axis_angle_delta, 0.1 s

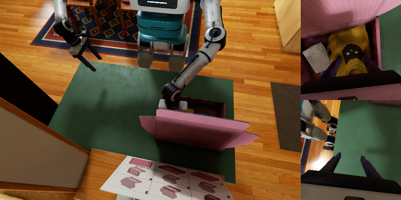R 386 -325 118, 0 38 -93, 100 -3 -2, 81. L 622 189 31, 7 14 -99, 2 -99 -14, 79. Base. Camera 986 180 903, -46 -15 -87, -22 97 -5

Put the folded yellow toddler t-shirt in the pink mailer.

right position: 0.0 0.0 0.0
left position: -0.1 0.6 -0.4; rotation: 0.96 -0.26 -0.02 0.5; gripper: 8.4
base: 0.0 0.0 0.0
